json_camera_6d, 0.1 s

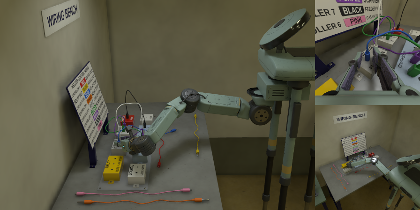R -180 181 1735, -52 3 85, 82 -24 51, 28. Base. Camera 877, -3 -93 -37
{"arm": {"position": [-0.180, 0.181, 1.735], "rotation": [-0.219, -0.971, -0.095, 0.825, -0.236, 0.514], "gripper": 0.028}, "base": [0.000, 0.000, 0.000]}

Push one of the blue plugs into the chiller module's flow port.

{"arm": {"position": [-0.174, 0.179, 1.724], "rotation": [-0.219, -0.971, -0.094, 0.825, -0.235, 0.514], "gripper": 0.028}, "base": [0.000, 0.000, 0.000]}
